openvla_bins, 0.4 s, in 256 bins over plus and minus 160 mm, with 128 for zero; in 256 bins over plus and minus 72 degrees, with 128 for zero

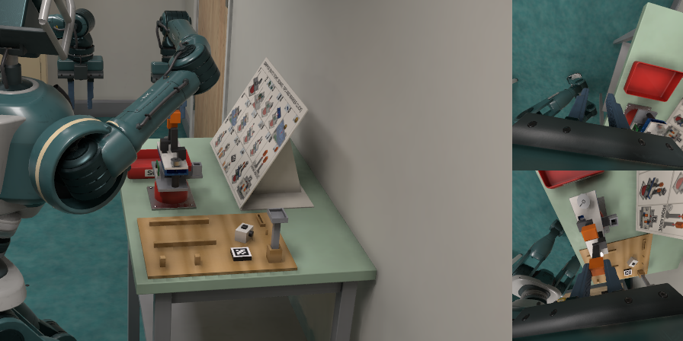R -192 -136 1957, -2 98 19, 98 -2 21, 23. L -444 -170 2097, -7 91 40, 97 -2 22, 32. Base. Camera 930, 7 -91 -41

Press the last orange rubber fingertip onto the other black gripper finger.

127 130 129 128 128 127 1 128 128 128 128 128 128 75 128 128 128
